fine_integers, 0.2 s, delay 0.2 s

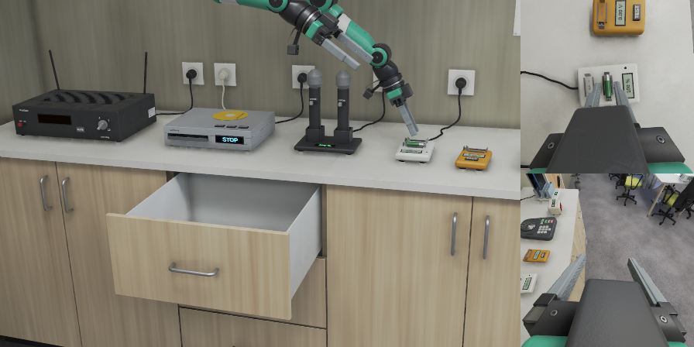R 191 -200 606, 83 0 -56, 0 -100 0, 80. L 200 230 324, 43 7 -90, 15 -99 0, 25. Base. Camera 749 -1731 916, -45 83 -34, 88 47 -4
19100,-20000,60625,27770,26,14656,8000,20049,22986,32392,-30196,-2337,-6900,2487,0,0,0

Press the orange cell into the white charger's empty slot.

19091,-20013,60631,27777,33,14661,8000,19853,22847,33603,-30192,-2332,-6922,3800,1,-12,0
